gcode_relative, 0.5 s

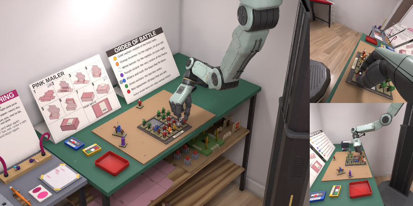R 331 -333 57, -12 17 -98, 70 72 4, 1, tips 20 42 148, 21 70 150, 8 53 76, -13 52 68. Base. Camera 287 1518 1370, 8 -83 -55, -100 -9 -1

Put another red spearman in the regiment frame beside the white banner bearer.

G91 G1 X-0.1 Y-0.1 Z4.7 A0.0 B0.0 C0.0 S6.7
M100 (thumb) -0.1 -6.8 1.1
M100 (index) -1.0 8.2 1.1
M100 (ring) 0.0 -1.5 -0.1
